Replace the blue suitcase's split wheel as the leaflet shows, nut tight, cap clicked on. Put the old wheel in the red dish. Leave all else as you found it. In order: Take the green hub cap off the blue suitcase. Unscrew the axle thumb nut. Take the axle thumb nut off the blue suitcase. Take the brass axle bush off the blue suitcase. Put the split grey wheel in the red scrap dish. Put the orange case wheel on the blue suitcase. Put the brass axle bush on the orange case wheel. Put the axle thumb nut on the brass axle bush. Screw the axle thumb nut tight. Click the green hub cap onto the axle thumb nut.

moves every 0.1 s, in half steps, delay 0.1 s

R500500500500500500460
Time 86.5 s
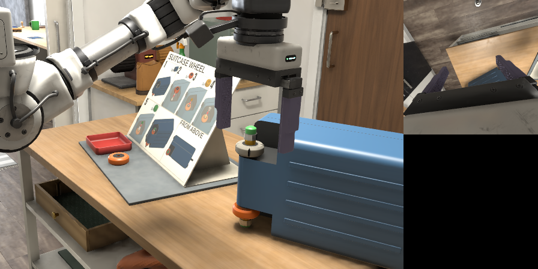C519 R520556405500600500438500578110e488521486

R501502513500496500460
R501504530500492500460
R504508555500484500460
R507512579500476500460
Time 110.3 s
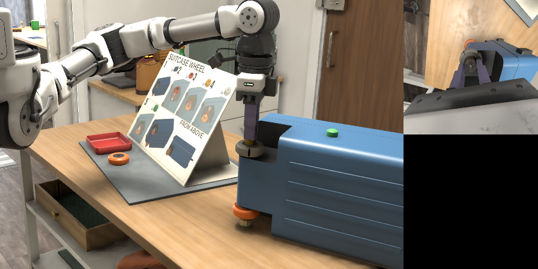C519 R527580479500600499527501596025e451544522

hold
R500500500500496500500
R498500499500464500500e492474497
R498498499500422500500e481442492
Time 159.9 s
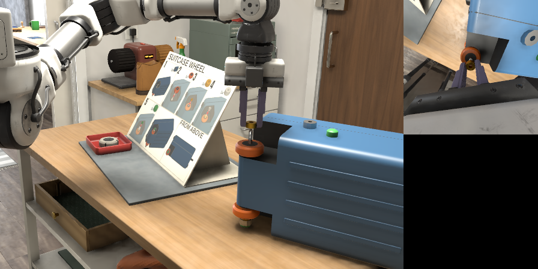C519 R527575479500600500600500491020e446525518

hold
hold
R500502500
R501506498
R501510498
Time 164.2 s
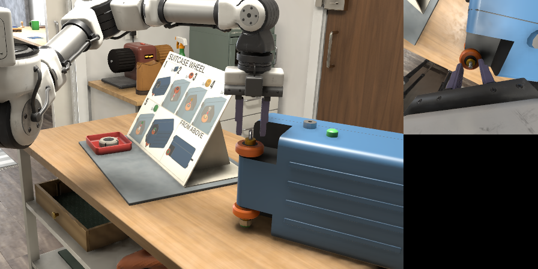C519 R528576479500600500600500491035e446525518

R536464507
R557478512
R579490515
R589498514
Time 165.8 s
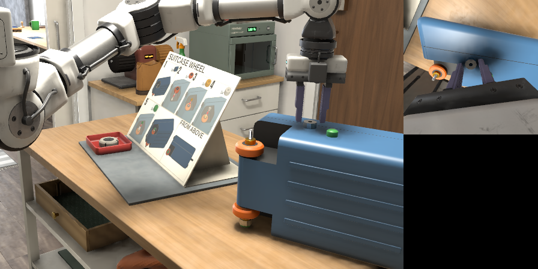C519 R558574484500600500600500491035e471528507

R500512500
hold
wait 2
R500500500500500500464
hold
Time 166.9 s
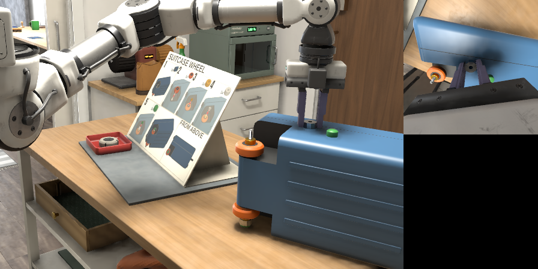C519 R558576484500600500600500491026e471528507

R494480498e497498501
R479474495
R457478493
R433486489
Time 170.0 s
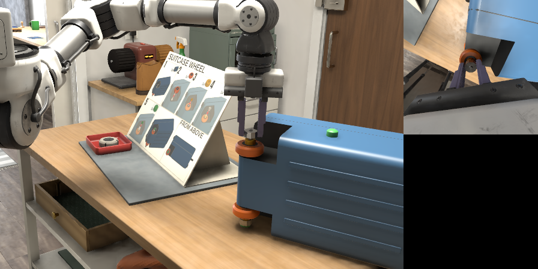C519 R527580479500600500597500477026e446528519

R499504502500608500500
R499504502500608500500
R499504502502608501500
R499504502500608500500
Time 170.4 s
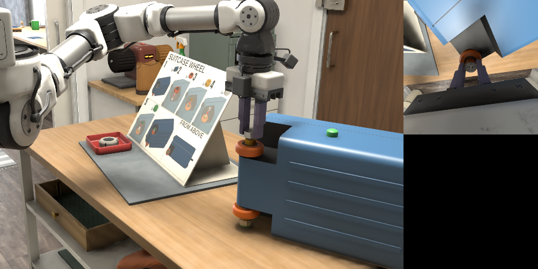C519 R528580479500600500551500414026e448535521

R498504503500610500500e502516504
R498504503502610501500e500500500
R498504503502608501500
R498504503500608500500e499504502
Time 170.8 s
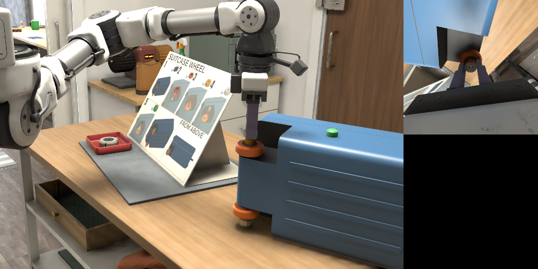C519 R528580479500600500472500404026e449538521

R498504503500610500500e498496499
R498504503502610501500
R498504503502608501500e498496499
R498504503502608501500
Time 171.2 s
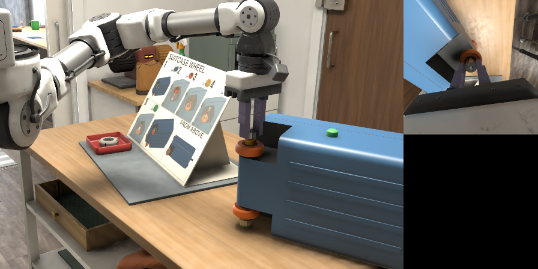C519 R527580479500600500411500454026e449537521

R499504504502610501500e499512504
R499504504500610500500e496492499
R499504504500608500500
R499504504502608501500e499504502
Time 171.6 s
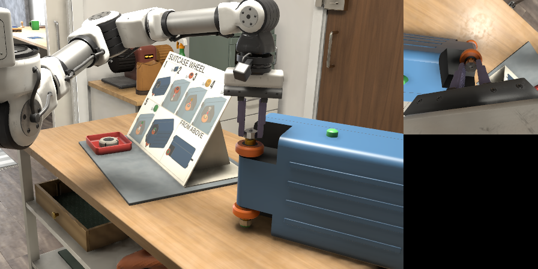C519 R527580479500600500406500534026e449538521

R499504504500610500500e496492499
R499504504501610498500
R499504504501608498500e501512503
R499504504500608500500e498496499
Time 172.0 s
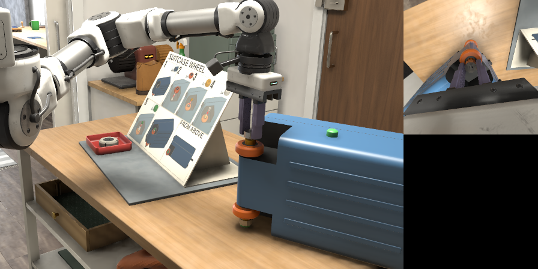C519 R527580479500600500460500592026e449538522

R499504504500610500500
R501504503500602500500
R501504503500564500500
hold
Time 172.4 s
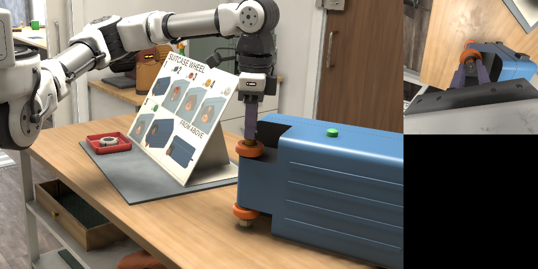C519 R527580479500600500526500596026e450540522

R501504503500504500500
hold
R500500500
hold
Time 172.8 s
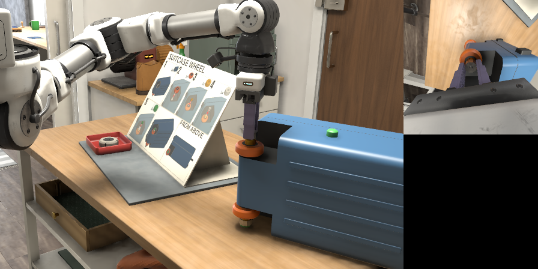C519 R527580479500600500528500596026e450540522

hold
hold
R500500500500500500510
R500500500500500500508
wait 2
R500500500500496500500
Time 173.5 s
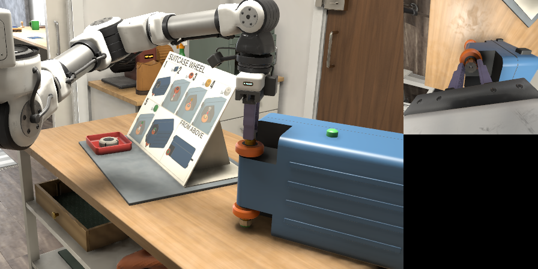C519 R527580479500600500528500596036e450540522

R501502503500464500500
R501504503500422500500
R499502502500398500500
R500500500500392500500
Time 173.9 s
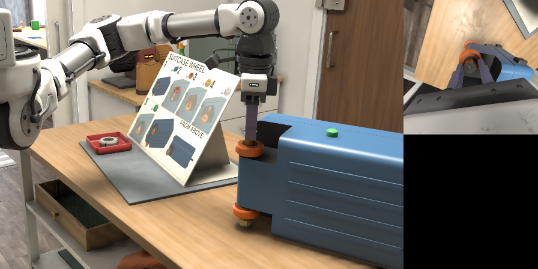C519 R527580479500600500489500599034e448537521

R500500500500392500500
R500498500500392500500
R500498500500392500500
R500500500500392500500
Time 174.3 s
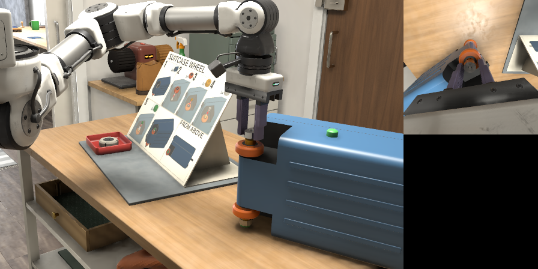C519 R527580479500600500420500560034e447530520

R500500500500392500500e498488496
R500500500500392500500
R500500500500394500500e502504501
R500500500500394500500e502504501
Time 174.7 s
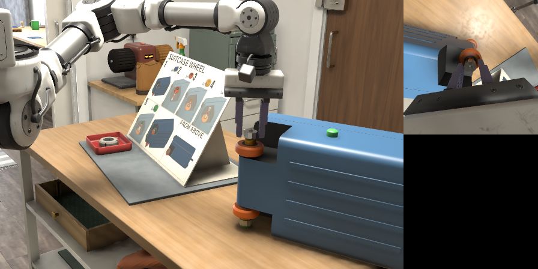C519 R527580479500600501402500483034e446528519

R500500500500392500500e500500500
R500500500500392500500e500502500
R500500500500392500500
R502500501500392500500e501506503
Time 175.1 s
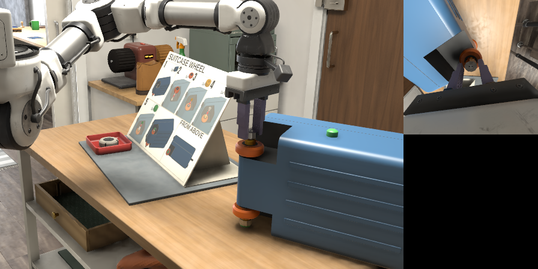C519 R527580479499600500445500417034e446527519

R500498500500392500500
R500500500500392500500e499504502
R500500500500392500500e500502500
R500500500500392500500e500498500
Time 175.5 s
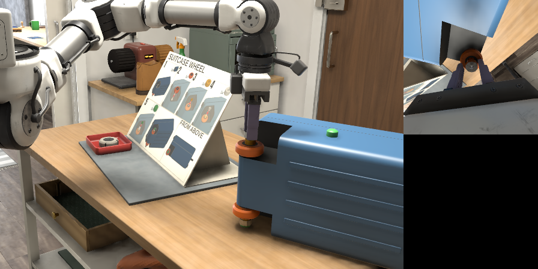C519 R527580479499600500523500403034e446528519

R500500500502392501500e500498500
R500500500500392500500e502504501
R500500500500392500500e501508503
R500500500500392500500e498496499
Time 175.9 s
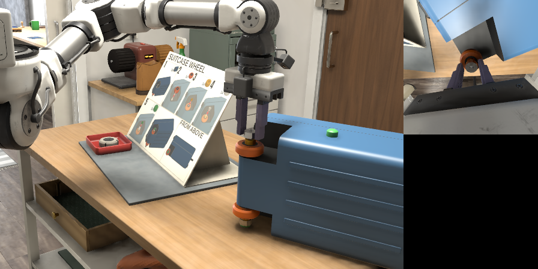C519 R527580479500600500587500450034e446528519

R501500498500394500500e502504501
R500498500502392501500e501498498
R500500500500392500500
R500500500500396500500
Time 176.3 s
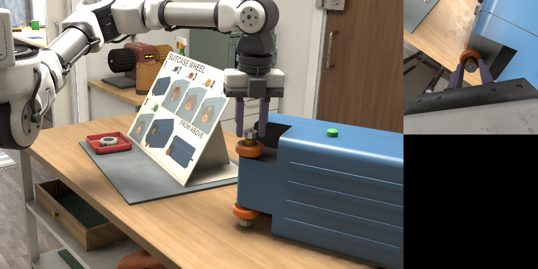C519 R527580479500600500596500529034e446526519

R498500499500430500500
R500500500500472500500
hold
hold
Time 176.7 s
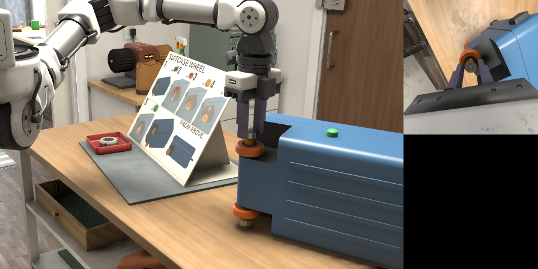C519 R527580479500600500575500566034e445523517

R500498500500500500466
hold
R500500500
hold
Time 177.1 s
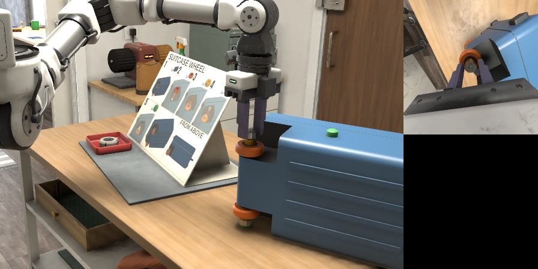C519 R527580479500600500575500566034e445523517

hold
hold
R502500501500504500500
R500500500500536500500
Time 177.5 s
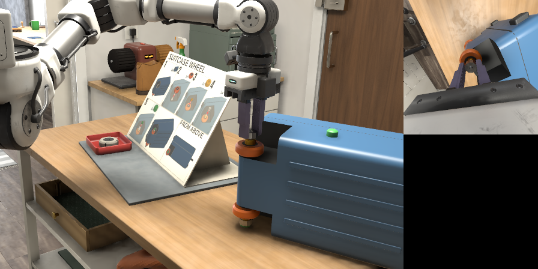C519 R527580479500600500576500566026e445523517

R500500500500578500500
R500500500500602500500e510540514
R500500500500608500500
R498500499500608500500
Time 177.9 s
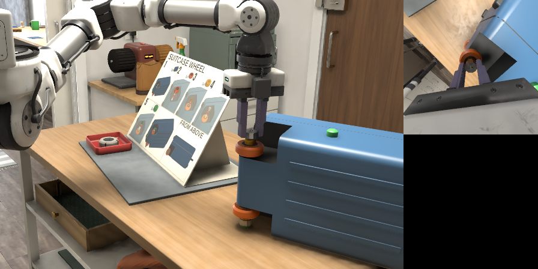C519 R527580479500600500599500512026e447530520

R498500499500608500500
R498502499500608500500
R498502499500606500500
R498502499500606500500
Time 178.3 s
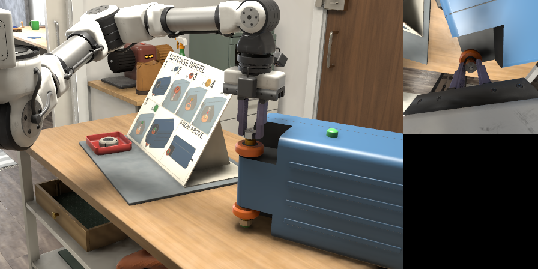C519 R528580479500600500577501436026e449536521

R497502501500608500500e499504502
R496502499500608500500
R496502499500608500500e499506502
R497502501499608502500e497496501
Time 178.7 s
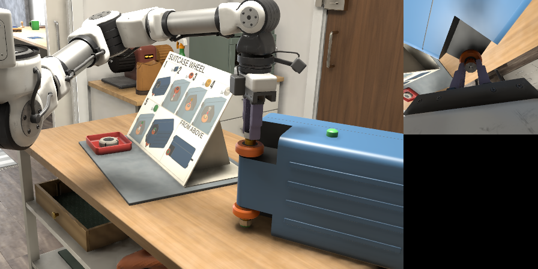C519 R528580479500600501507501400026e449538521

R496502502499608502500
R496502502500608500500e498496499
R496502502502608501500e497492498
R496502502502606501500
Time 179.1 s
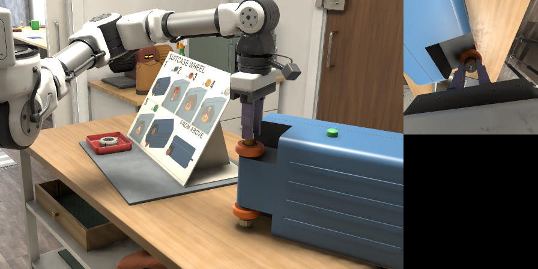C519 R528580479500600500432500427026e449537521

R498502503502606501500e500500500
R498502503502608501500e498492499
R498502503502608501500
R498502503502608501500e498494499
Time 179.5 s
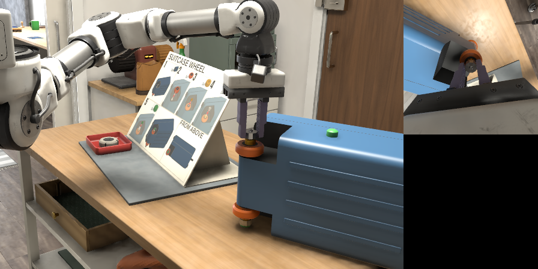C519 R527580479500600500400500499026e449539522

R498502503500608500500
R499502504500606500500e502508501
R499502504502606501500e496490499
R501502503500608500500
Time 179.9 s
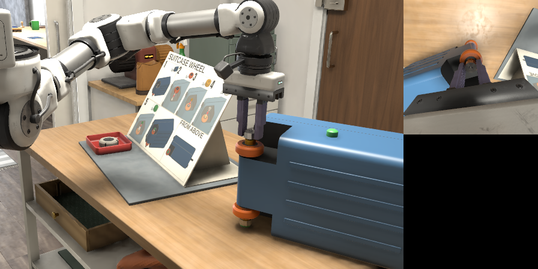C519 R527580479500600500431500572026e449538522

R501502503500608500500
R501502503501608498500
R501502503501604498500
R502502501500570500500
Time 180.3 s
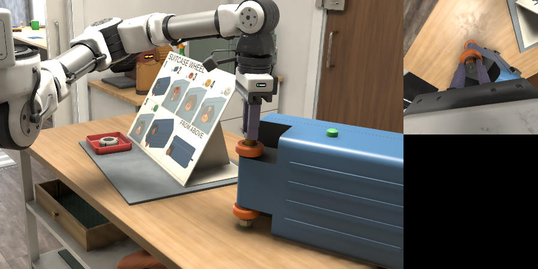C519 R527580479500600500505500600026e450543522

R502502501500528500500
hold
hold
R502502501500500500510
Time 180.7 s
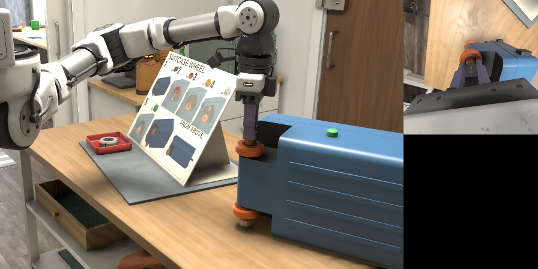C519 R527580479499600500527500596026e451544522

R502502501500500500508
hold
hold
R500500500500482500500
R498498499500440500500e486458495
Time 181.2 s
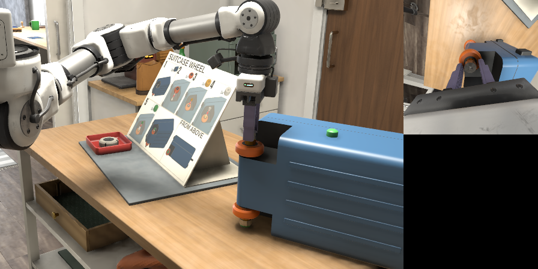C519 R527581479499600500525500597034e451544522

R498498499500406500500e478432490
R500500500500394500500
R500500500500394500500e492474494
R500500500500394500500
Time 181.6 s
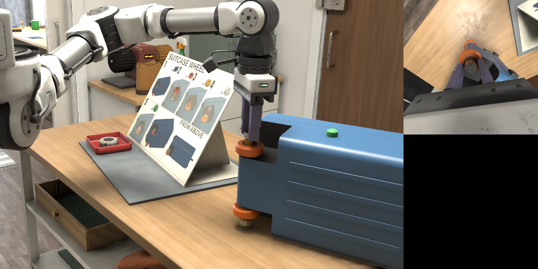C519 R527580479500600500458500591034e448533520

R500500500500392500500
R500498500500392500500
R500500500500392500500e493482496
R500500500500394500500e502504501
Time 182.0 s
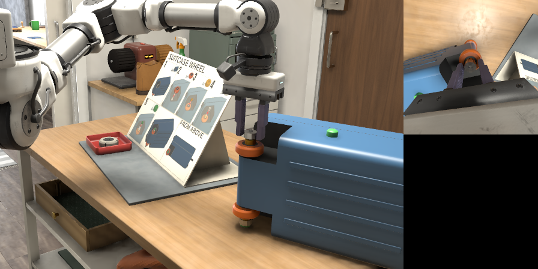C519 R527580479500600500405500532034e446527519

R500500500500394500500e502510504
R500500500500392500500e500500500
R500500500500392500500e499504502
R500500500500392500500
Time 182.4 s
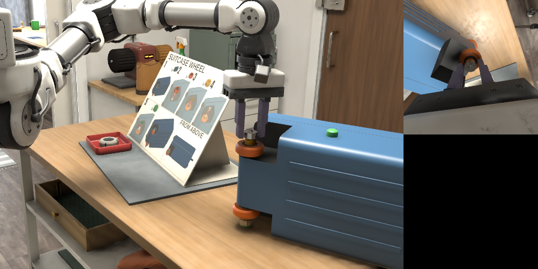C519 R527580479499600500412500453034e446528519

R500500500500394500500e502504501
R500500500500394500500e502504501
R500502500500392500500e502504501
R500500500500392500500e500500500
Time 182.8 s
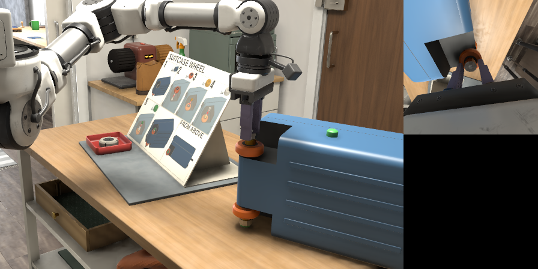C519 R527580479500600500473500404034e446528519

R500500500500394500500e498496499
R500500500502392501500e502504501
R500500500502392501500
R500500500500394500500e500502500
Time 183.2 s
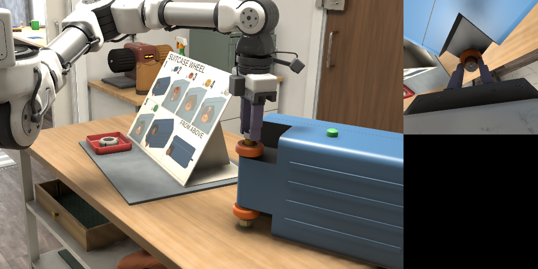C519 R527580479499600500552500414034e446528519

R500498500500392500500e499502502
R500500500500392500500e502504501
R500500500500394500500e500502500
R500502500500394500500
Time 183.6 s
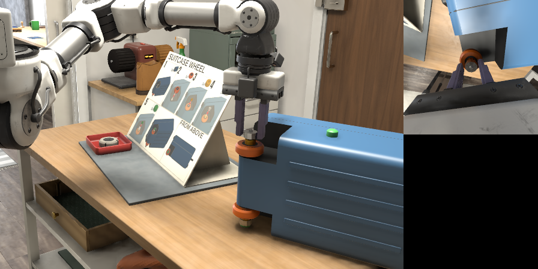C519 R527580479500600500598500478034e446529519

R500500500500392500500e501496498
R500498500502392501500e502500501
R500500500500410500500
R500500500500450500500
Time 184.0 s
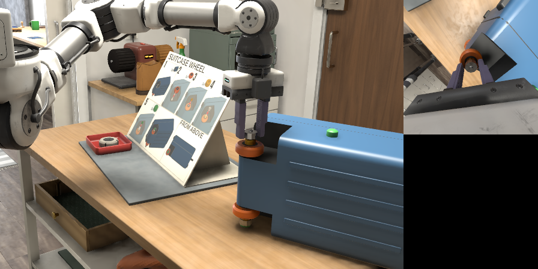C519 R527580479500600500584500555034e446526519

hold
hold
hold
R500500500500500500466
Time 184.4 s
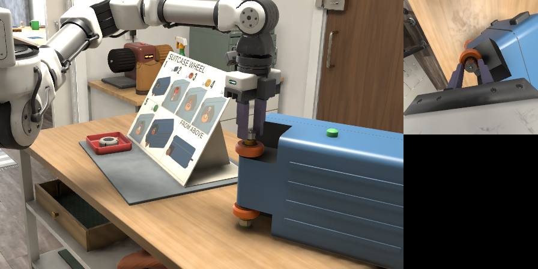C519 R527580479500600500575500566034e446526518

hold
hold
hold
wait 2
R500500500500518500500
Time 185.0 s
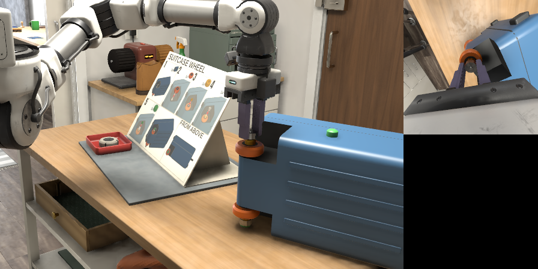C519 R527580479500600500575500566026e446525518

R500500500500560500500
R500502500500594500500
R500502500500606500500e509540511
R500502500500608500500
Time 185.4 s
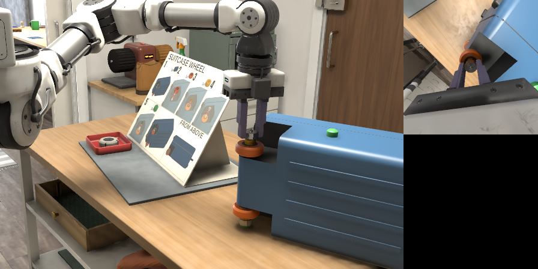C519 R527580479500600500599500511026e447531520

R498502499500608500500
R498502499500608500500
R498502499500608500500
R498502499500608500500e499504502
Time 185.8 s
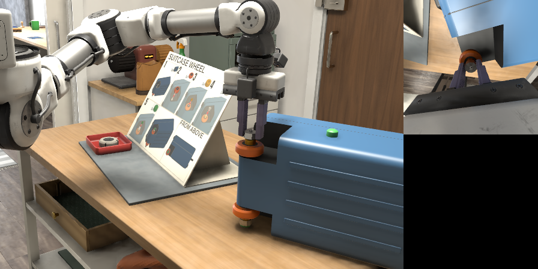C519 R528580479500600500576500435026e449538521

R497502501500608500500
R497502501500608500500e501510503
R497502501499608502500e497496501
R497502501499608502500
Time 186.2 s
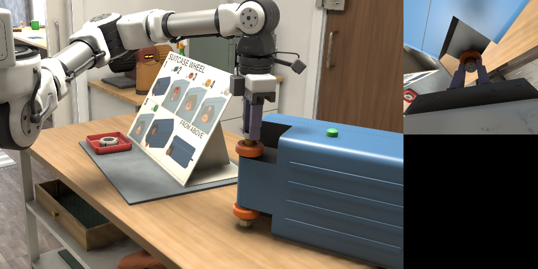C519 R528580479500600500505500400026e449538521

R497502501500606500500e497500501
R496502502500608500500e496494499
R496502502500608500500
R496502502502608501500e500502500
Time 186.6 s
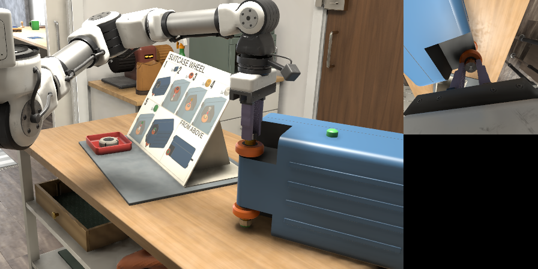C519 R528580479500600500431500428026e449538522

R496502502502608501500e498494499
R498502503502608501500
R498502503502608501500e498492499
R498502503500606500500e497490498
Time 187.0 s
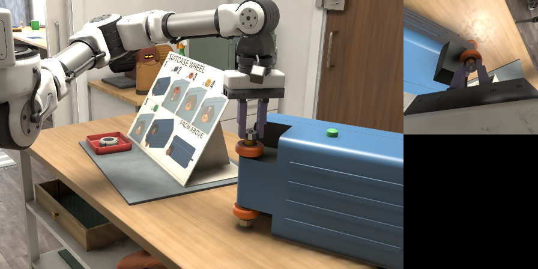C519 R527580479500600500400500502026e449538522

R498502503500606500500
R498502503500608500500e498496499
R499502504500608500500
R501502503500608500500e502504501
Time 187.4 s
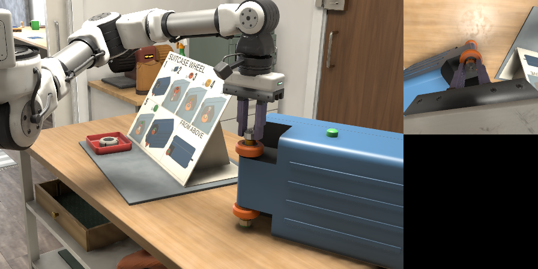C519 R527580479500600500432500574026e449538522

R501502503501608498500e497488498
R501502503501608498500
R501502503500608500500
R501502503500590500500
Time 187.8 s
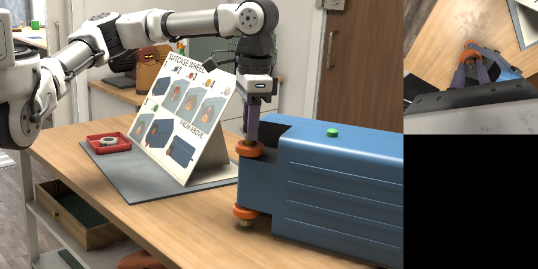C519 R527581479500600500508500600026e449540522

R502502501500548500500
R500502500500514500500
hold
hold
